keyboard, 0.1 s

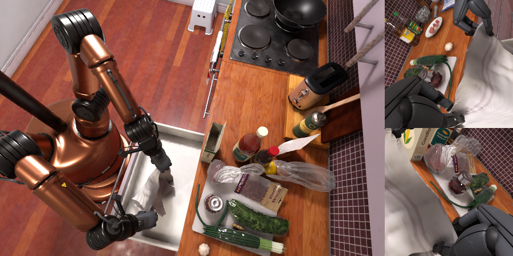R -112 833 0, -11 98 17, 99 11 3, 1, tips 13 30 105, 17 44 106, 4 43 106, -10 38 102. L -75 791 162, -8 99 8, -67 -11 73, 0, tips 14 -32 105, 14 -45 106, 5 -38 53, -9 -36 47. Camera 1833, 5 93 37, 100 -6 0

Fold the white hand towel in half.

R> d1 r9 w2 i2 l1 x1 L> r15 k1 e3 l1
